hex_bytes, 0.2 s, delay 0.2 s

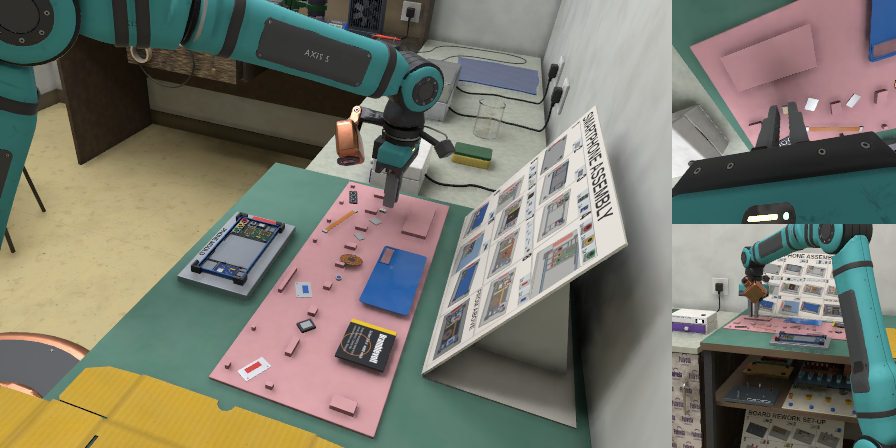R 147 482 830, 0 100 0, -41 0 -91, 13. Camera 523, 5 55 83, 100 -9 0

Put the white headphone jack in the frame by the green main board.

803800817800800800E12
